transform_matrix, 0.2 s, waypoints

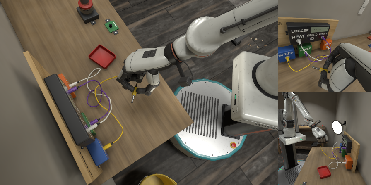R 584 186 152, 2 33 -94, 100 -9 -1, 0, tips 26 52 154, 26 79 156, 9 64 89, -15 61 80, -31 59 72. Base. Camera 574 400 745, -1 -34 -94, -97 -21 9
matrix: 0.089 0.996 0.017 0.584 0.939 -0.090 0.331 0.186 0.331 -0.013 -0.943 0.152; gripper: 0.000; thumb: 0.026 0.052 0.154; index: 0.026 0.079 0.156; middle: 0.009 0.064 0.089; ring: -0.015 0.061 0.080; little: -0.031 0.059 0.072
base: 0.000 0.000 0.000

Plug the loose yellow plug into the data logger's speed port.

matrix: 0.214 0.971 0.103 0.603 0.910 -0.236 0.341 0.192 0.355 0.021 -0.934 0.156; thumb: 0.027 0.068 0.146; index: 0.029 0.064 0.148; ring: -0.015 0.062 0.079; little: -0.030 0.059 0.072
